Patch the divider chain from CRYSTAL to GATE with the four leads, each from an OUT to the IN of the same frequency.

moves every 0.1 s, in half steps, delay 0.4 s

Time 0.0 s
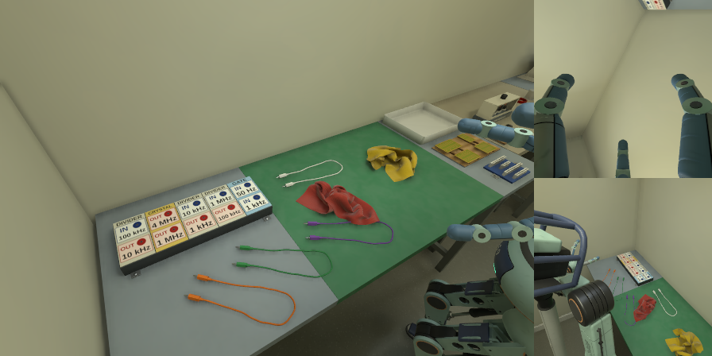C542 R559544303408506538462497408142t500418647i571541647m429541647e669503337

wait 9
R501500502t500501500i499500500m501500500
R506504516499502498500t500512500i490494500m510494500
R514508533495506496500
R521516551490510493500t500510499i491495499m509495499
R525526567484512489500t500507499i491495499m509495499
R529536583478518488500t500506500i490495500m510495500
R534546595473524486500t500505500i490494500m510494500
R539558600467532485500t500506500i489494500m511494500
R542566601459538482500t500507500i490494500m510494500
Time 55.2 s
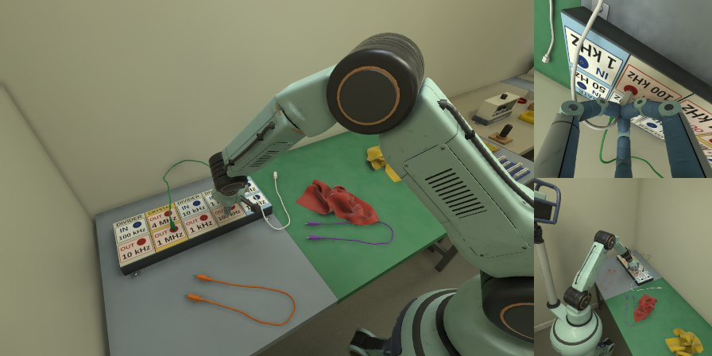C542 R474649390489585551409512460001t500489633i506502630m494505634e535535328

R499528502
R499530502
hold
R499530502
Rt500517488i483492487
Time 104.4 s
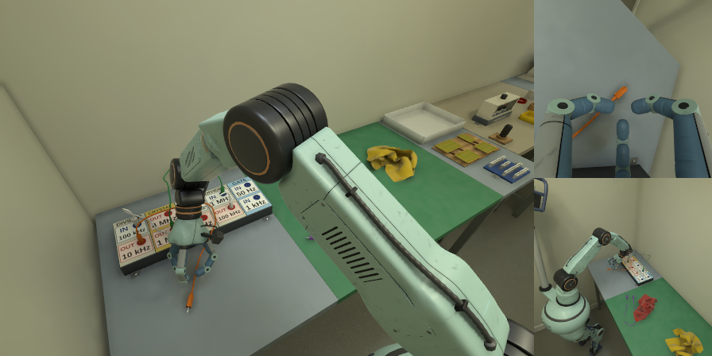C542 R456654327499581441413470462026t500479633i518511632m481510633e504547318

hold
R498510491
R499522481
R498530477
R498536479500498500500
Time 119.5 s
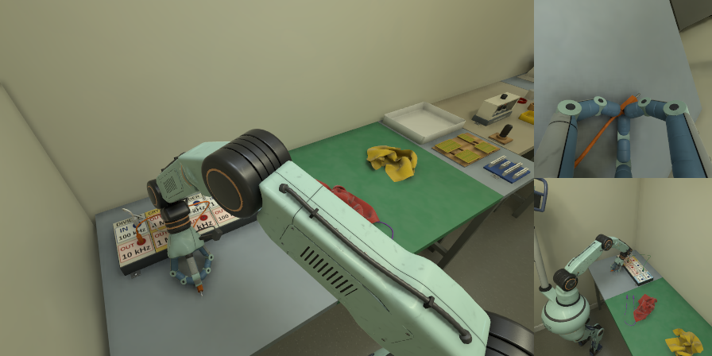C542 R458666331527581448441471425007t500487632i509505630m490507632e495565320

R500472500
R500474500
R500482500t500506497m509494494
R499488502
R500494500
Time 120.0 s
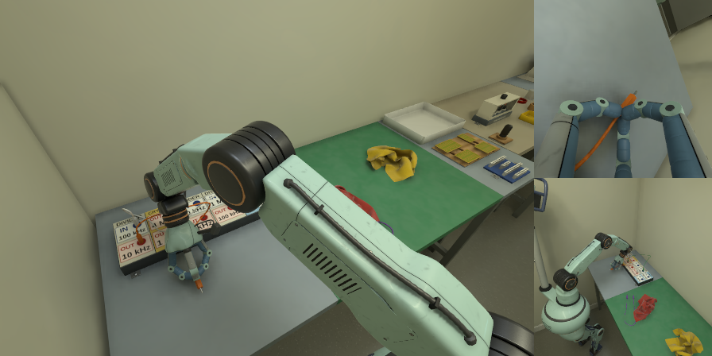C542 R458661331527581448441471425002t500490631i505503629m492506632e496561319

Rt500506496i494497497m509493493
R500500500
hold
hold
hold
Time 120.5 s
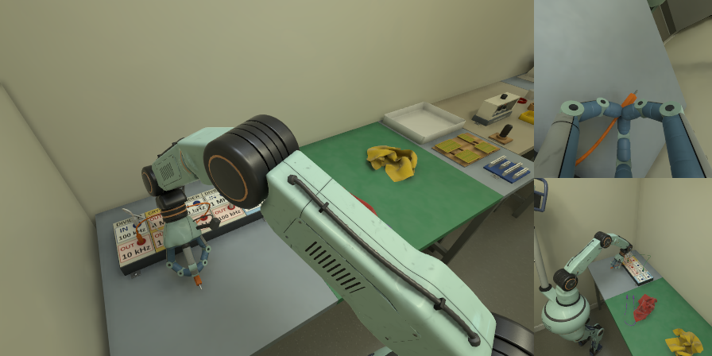C542 R458656331527581448441471425001t500490632i505503629m492506632e496558318

R499478502502506501500
R501456504503514497500
R500444508507530491500
R499444510512544487500
R500442515513554485500
R500442515511560484500
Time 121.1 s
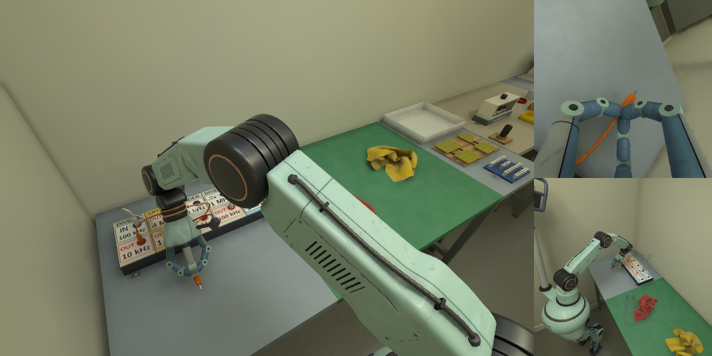C542 R458655332526581448440471425001t500490632i505503630m492506633e497557318

R498448516509562482500
R497454518507564481500t500507495i494497496m510493492
R497458518505562483500t500508495i493496495m511493491
R500458516505562483500t500509494i492495494m512492490
R500462516503562482500t500510493i490495493m514491489
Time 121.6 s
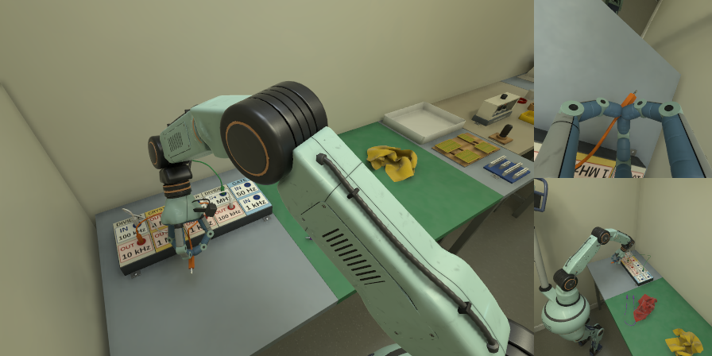C542 R458639334513584447412486455001t500490632i505503630m492506633e504544316

R499464518500564484500
R498466520499562483500
R497466518497562482500t500511493m514491488
R497468518496562484500
R498468520494562484500
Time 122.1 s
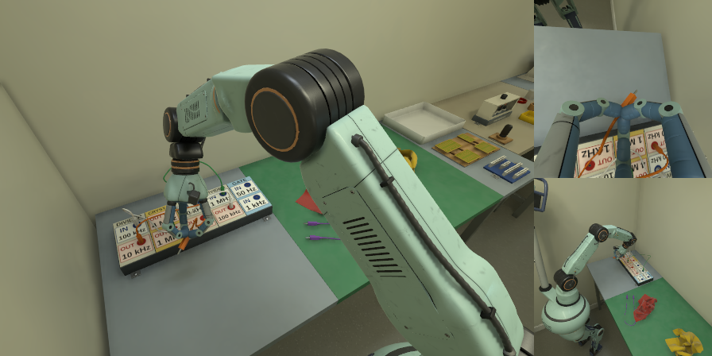C542 R457627339496586448401503513001t500490632i505503630m492506633e512535315

R498472520492562485500
R498474522492564485500i490494492m514490487
R498474522490564485500
R496474524489562487500
R497478524487562486500
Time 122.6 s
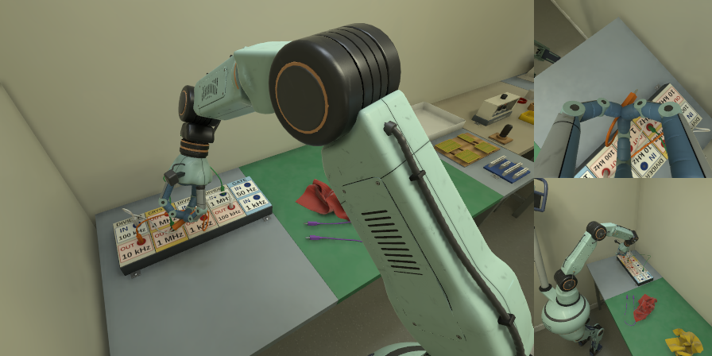C542 R456619344481586452423517562001t500491633i505503630m492506634e518529313

R497480526487562488500
R496482528484562489500
R496484528482562489500
R494486528482562489500
R494488529482562491500
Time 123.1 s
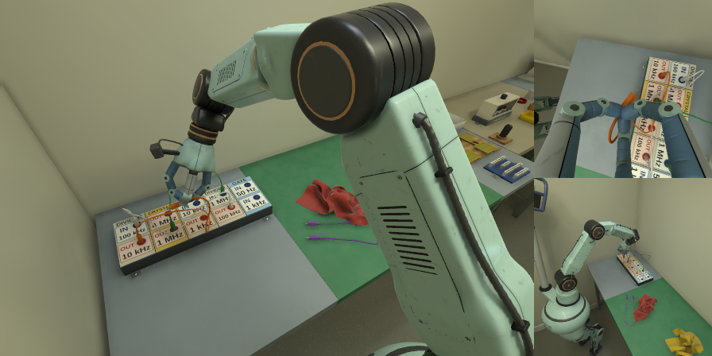C542 R455611351465585461480534592001t500491633i505503630m492506634e524524311

R495492532479562492500
R495496532479560494500
R495498532479560494500
R495500532477562494500
R495504532476562496500
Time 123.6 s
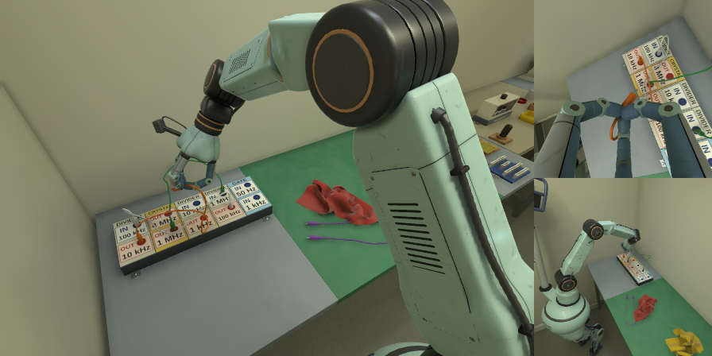C542 R453607359453584471537548580001t500491633i505503630m492506634e527522310

R495508534476560497500
R495510532476560497500
R493514531475560499500
R494516529473560501500
R496520530473558501500
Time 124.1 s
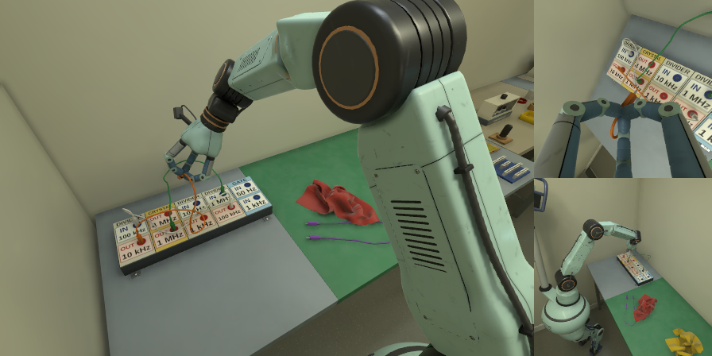C542 R451607368444581483574558534001t500491633i505503630m492506634e528522311

R496522530475558501500
R494526529474560503500
R495530526472558505500
R495532526471558507500
R495536526473560507500
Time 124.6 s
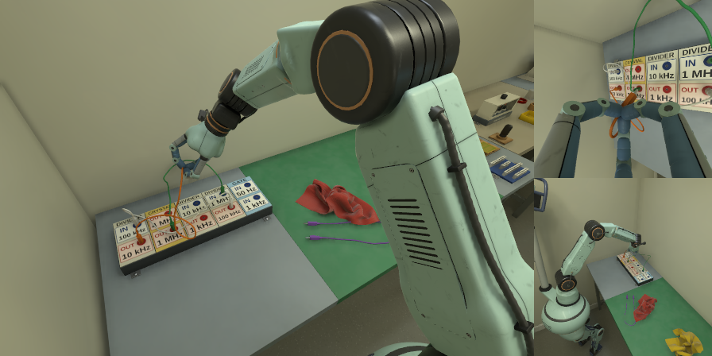C542 R450611377439579496577559475001t500491633i505503630m492506634e528523313

R496540524473558507500
R496546524473558509500
R496550524472556511500
R496558522477544508500
R497560520486530506500t500509493i491495493m513491489
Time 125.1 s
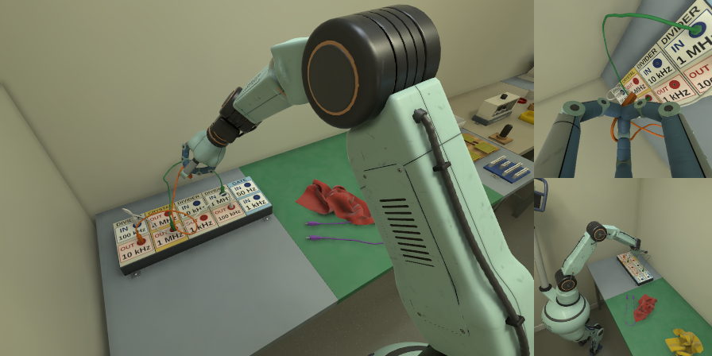C542 R448619386437577511544548424001t500491633i505503630m492506634e526526315

R498558514493518504500t500508494i493496495m511492491
R500554508
R499538504
R499524502
R500512500
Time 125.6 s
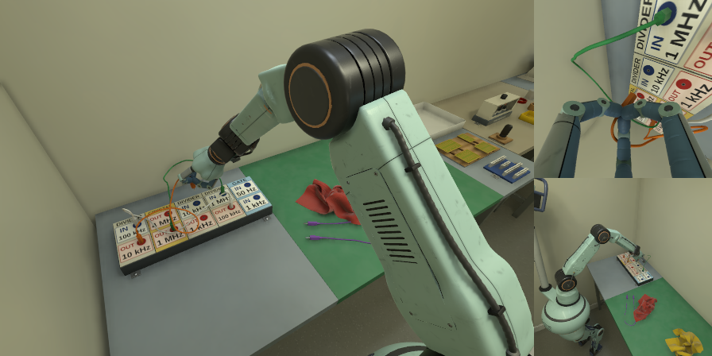C542 R447632392438575521505531405001t500491633i505503630m492506634e522533321

R500504500
hold
hold
hold
R502506501498500501500
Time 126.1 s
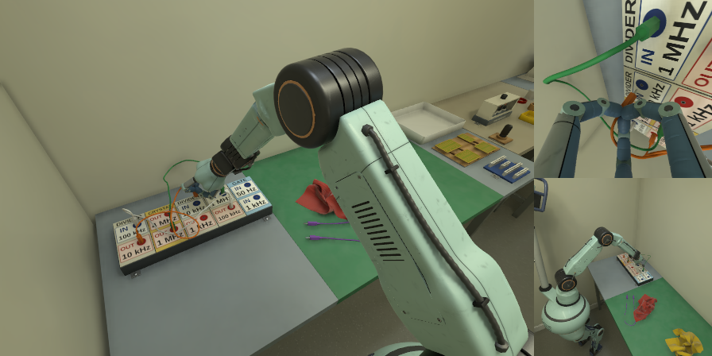C542 R447643393438575523499529404001t500491633i505503630m492506634e519538324

R502510499497500503500
R502514499497500503500
R499514498
R496512499499500502500
R494510498
R494508498
R494508498
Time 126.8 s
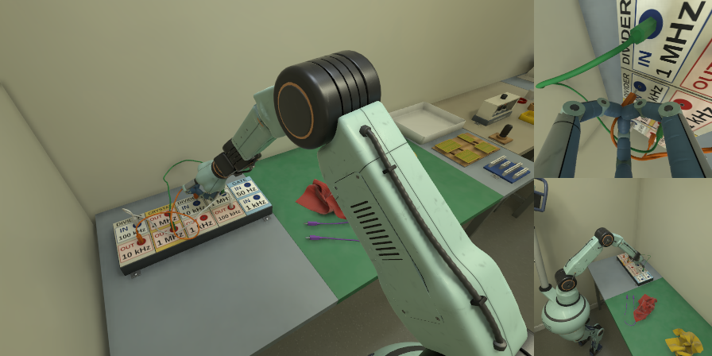C542 R447645393436574522499527404001t500491633i505503630m492506634e519539325

R496508499
R498508499
R500506500t500509494i492495494m512491490
R502506501t500510493i491494493m513491488
Rt500511492i490494492m514490487
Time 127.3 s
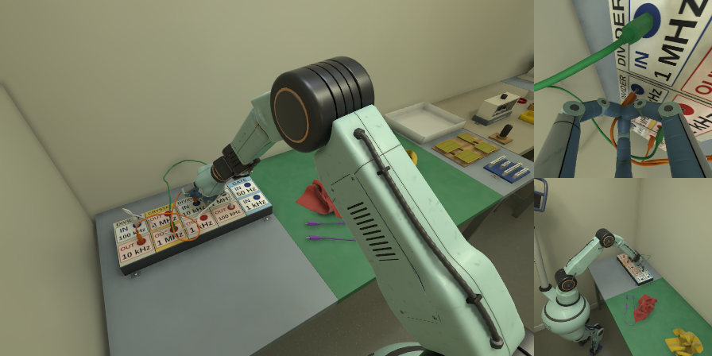C542 R446647393436574522498527404001t500491633i505503630m492506634e518541326

hold
hold
R500510500t500515488i485491486m520487481
R499514502t500516487i483490484m521486478
R501520502
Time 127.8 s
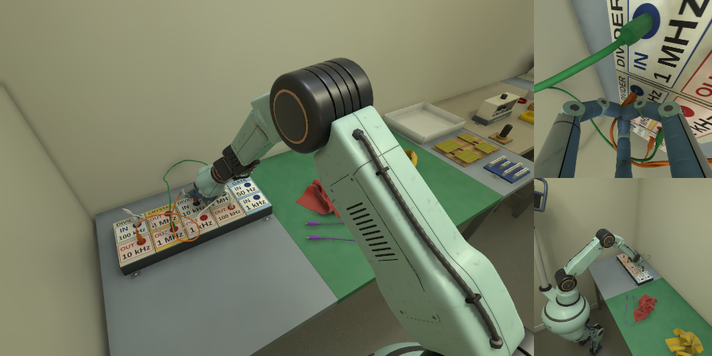C542 R446648393436573522498527404001t500491633i505503630m492506634e518542326

R502524501i483490484m522486478
R501530498t500517487
R499534498
R496528501
R496530501
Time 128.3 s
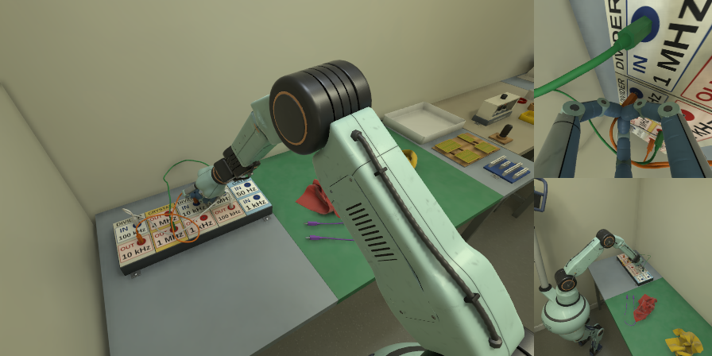C542 R446649393435573522498527404000t500491633i504503630m492506634e518543327

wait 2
R496532501
R496534501
R496536501
hold
R496536501
hold
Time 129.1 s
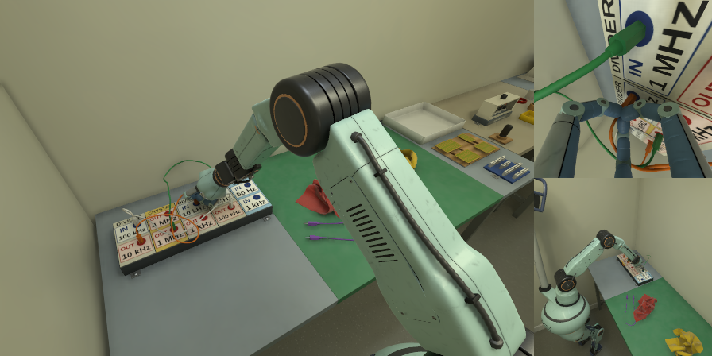C542 R447651393435573522498528404001t500490632i504503629m491506633e518544328

hold
R498518501499500498500t500515489i486492488m520488481
R501502502500500500500t500505495i497498496m509494491
R501498502t500493500i510505502m496502498
R504492501t500489500i514508503m490505499
R517476499t500489502m488505501
R531456494t500494501m492504501
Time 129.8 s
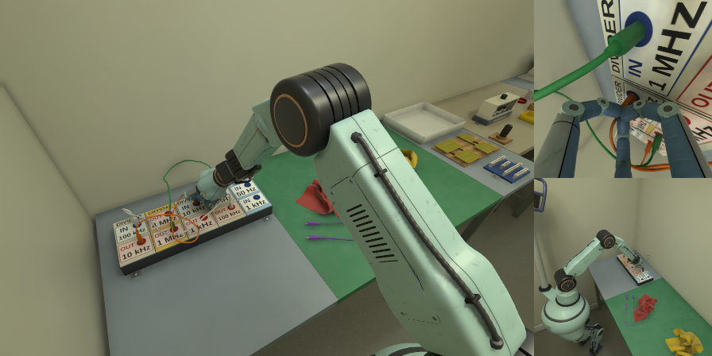C542 R447651393435573522498528404001t500490632i504503629m491506633e518543328

R546434498
R559420506502496499500m500499500
R565418520514482494500m501500500
R566424533527464487500
R563442536533454484500
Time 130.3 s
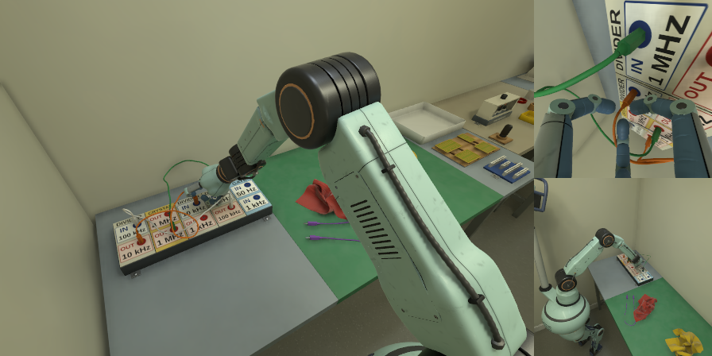C542 R449647393435572523498528404023t500480633i516509632m483510632e521538325

R559458535536450483500
R558470529538450484500
R560478523537448485500
R560486515537448485500
R559490510537448485500
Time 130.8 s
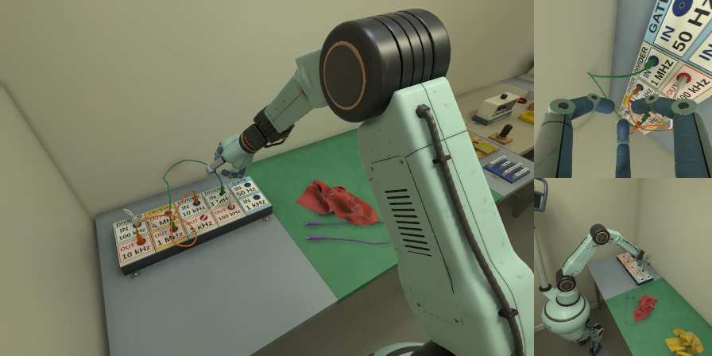C542 R467625398436574521522544413026t500479633i518511632m482511632e533527321

R559494506535448487500
R557496505535448487500
R555500503535448487500
R554502499534446489500
R553504496534446491500
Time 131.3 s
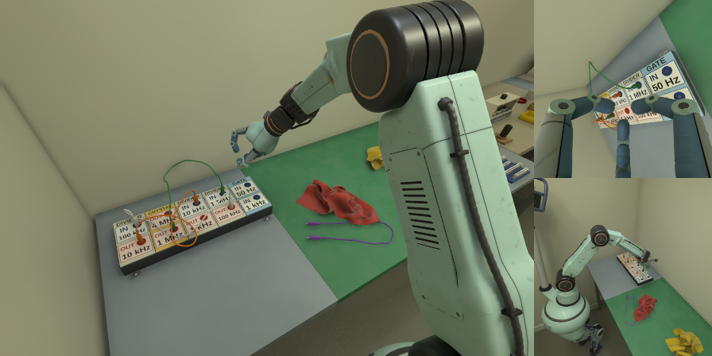C542 R484619403438577517564562454026t500479633i518511632m482511632e540525322

R555506497536444491500
R554508494534444491500
R550508491534446491500
R551512489533444493500
R551514487533444495500
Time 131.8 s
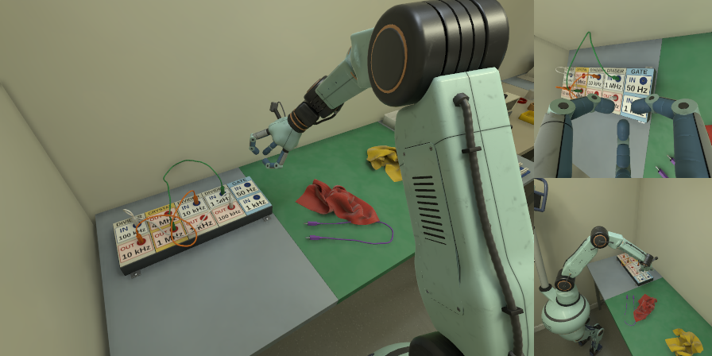C542 R499619403440579512580559513026t500479633i518511632m482511632e546524323

R551516487533444495500
R552516485533444495500
R549520480532444496500
R548522478532444498500
R550524478532442498500
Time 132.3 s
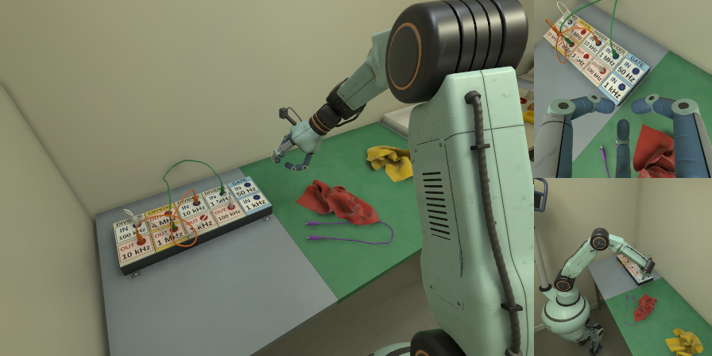C542 R514622400441580506562540568026t500479633i518511632m482511632e551524324

R548528476532442498500
R549536472533442501500
R548540470532442503500
R548546468531442502500
R546554467530444504500
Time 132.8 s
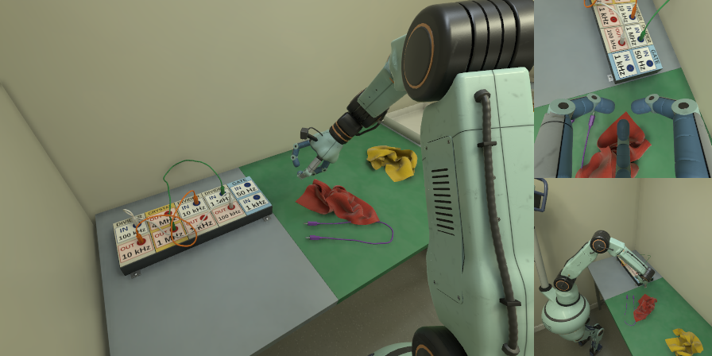C542 R528627395442581500517512598026t500479633i518511632m482511632e557525326

R538562467528450506500
R529562471524460504500
R519558478514474502500
R510552488506488500500
R502538492502496499500
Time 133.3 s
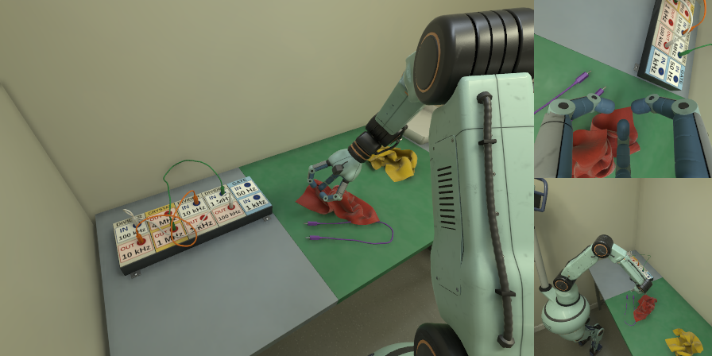C542 R541639386442581493464482591026t500479633i518511632m482511632e563529330

R499524496
R499512498
R500506500
hold
hold
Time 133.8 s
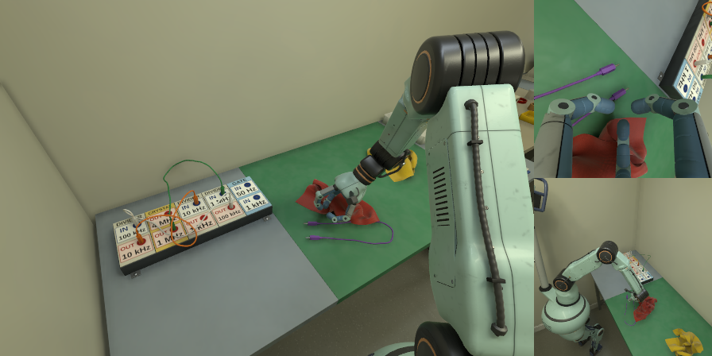C542 R545654381442581490446470579026t500479633i518511632m482511632e566535336

hold
R492510500
R483522501500498500500
R481534501
R484538500500498500500
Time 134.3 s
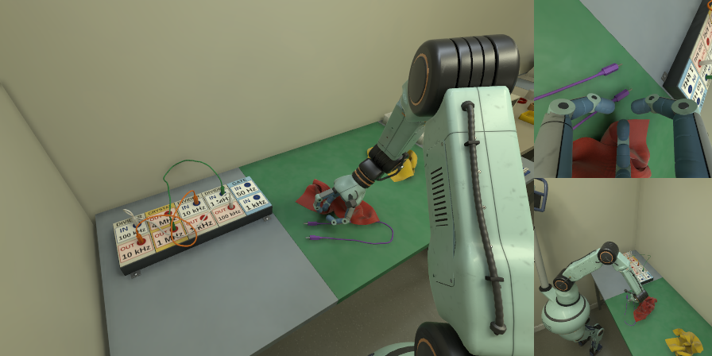C542 R545656381442581490446471579026t500479633i518511632m482511632e566536337

R488532499
R494526500
R498518501
R498514499
hold
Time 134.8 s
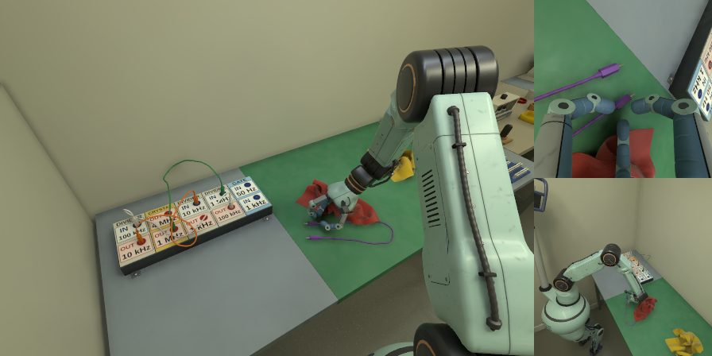C542 R541663381442581489445471578026t500479633i518511632m482511632e564540340

R500506500
Rm499499500
hold
Rm498498501
Rt500499501
hold
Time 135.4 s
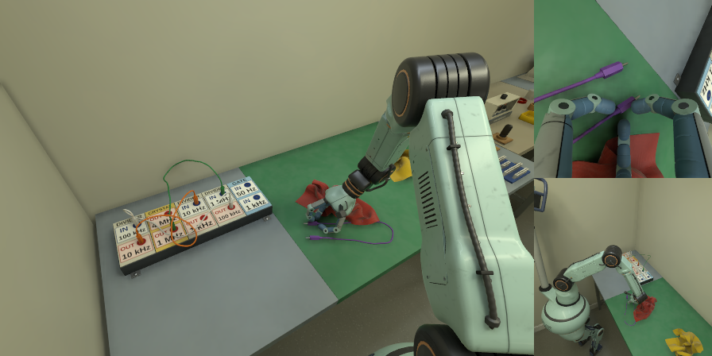C542 R541666381443581490445471578025t500480632i518511632m483512632e564543342

R498500499m497498501
R497496497m497497501
R497496497t500499500
R497500497
R497504497
R498508499t500501500
Rm500501500
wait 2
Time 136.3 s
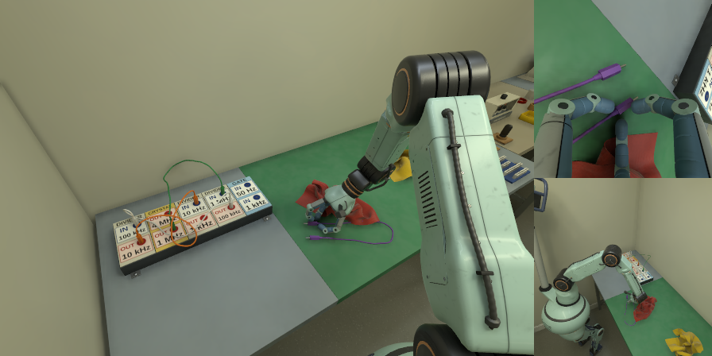C542 R540666381442581490445471578027t500478633i518511632m480509633e564542342

Rt500505500i496498500m504498500
hold
Rt500505500i496498500m504498500
R500504500t500504500i496497500m504497500
Rt500504500i496497500m503497500
Rt500504500i496497500m503497500
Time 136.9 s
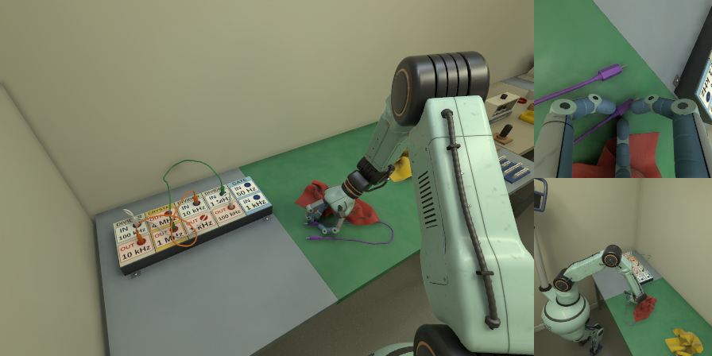C542 R540666380443581490445471578021t500482633i516510632m484510632e564543342

Rt500499500i496498500m499499500
Ri496498500
Rt500503498i497498498m503497498
Rt500505498i496498497m505496497
R500504500t500505498
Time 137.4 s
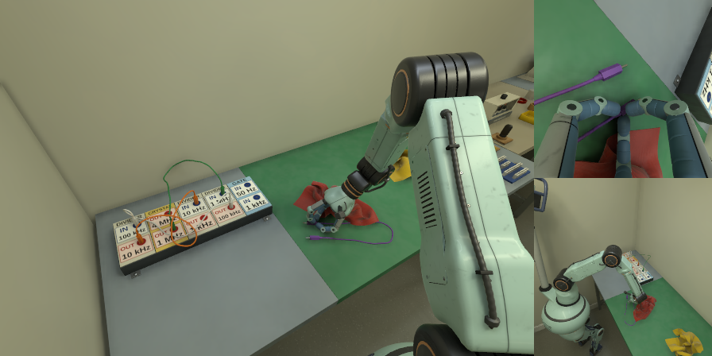C542 R540667380442581490445471578010t500487633i511506633m489508633e564543342

Rt500505497i496498497m505495496
R498506499t500505497i496498498m506495496
Ri496497498m507494495
R500506500t500506496
Rt500507496i495497497m508493494
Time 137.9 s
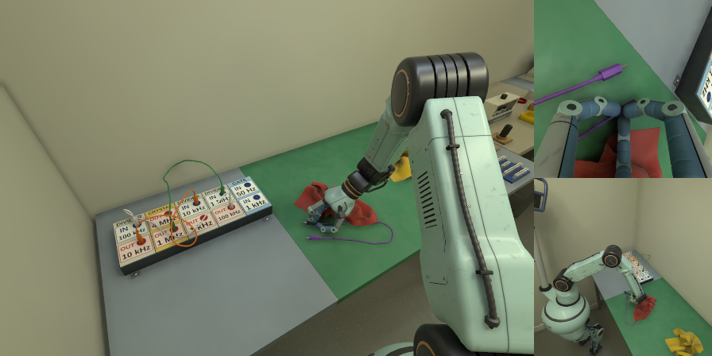C542 R540667380442581490445470578007t500488633i508505630m489508633e564543342

R498502499
R498494499t500508495i494496497m509492492
R498486499m510492491
R500482500t500508494i495497497m511492491
R500478500t500507496i496497498m508494494
R500472500
R500470500
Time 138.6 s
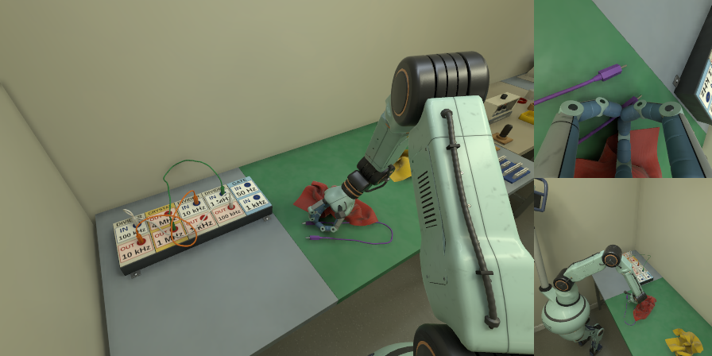C542 R540666380442581490445471578003t500489632i504503628m490508633e564543342

R500474500i495497497
R500478500t500502499i501500502m502498499
R500486500t500505497i498498500m505496496
R500490500t500507495i495496497m509494493
Rt500508495i494496496
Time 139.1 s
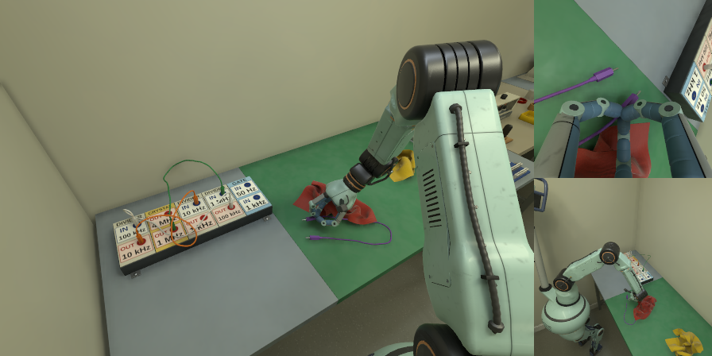C542 R540659380442581490445471578001t500490632i504503629m491506632e563538339

hold
hold
R489502501
R477506502500502500500m510493493
R465514501500510500500
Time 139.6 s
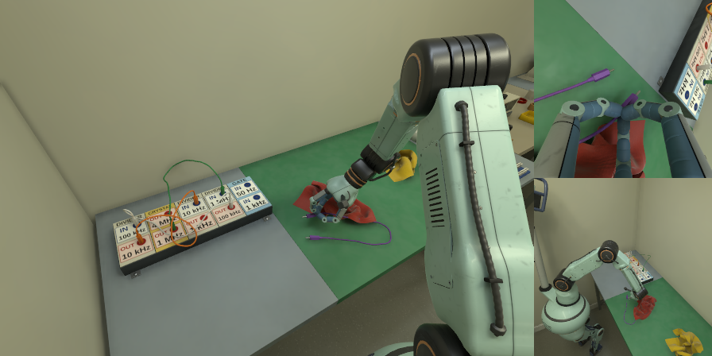C542 R540656380442581490445471578001t500490633i504503630m491506632e563536337

R459520499501518498500
R459524497501520498500
R465524499501518498500
R475522499501512498500
R483518501500506500500
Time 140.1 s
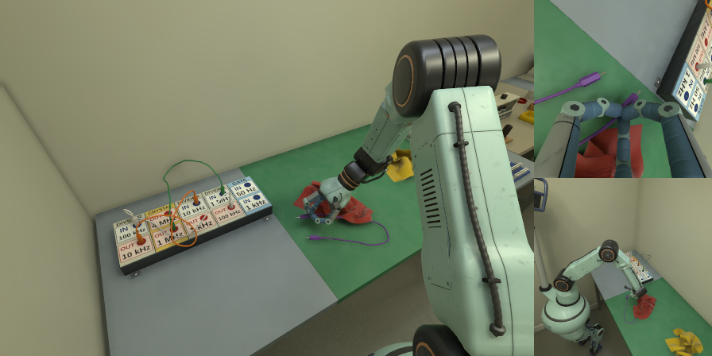C542 R534658381442581492449471581001t500491633i504503630m491506633e561536337

R490514499500504500500
R494510498
R498506499
hold
hold
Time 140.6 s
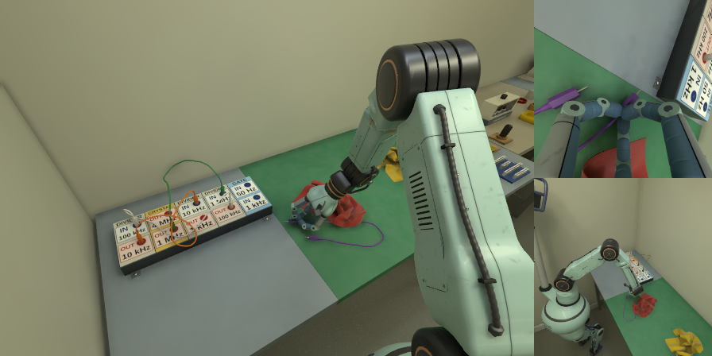C542 R527664381442582499458471586001t500491633i504503630m491506633e556538338

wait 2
R500502500t500504496i498498498m506496494
Rt500496499i506503501m498500498
Rt500489501i513507503m491504500
R500496500t500488501i513508503m490505500
R500492500t500492500i509505502
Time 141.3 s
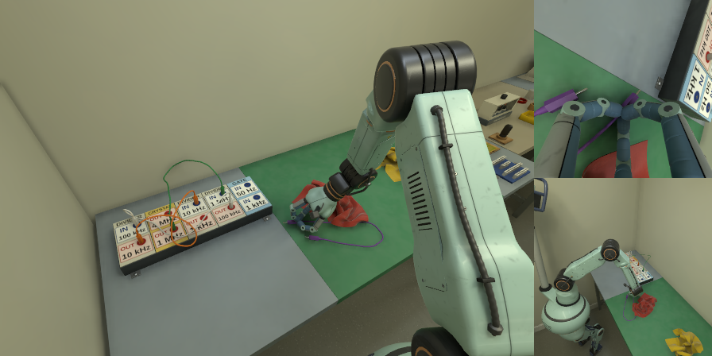C542 R526665381443582500459471586001t500491633i504503630m491506633e555539339

R508482500
R516472500
R518466501
R516468500
R512478501
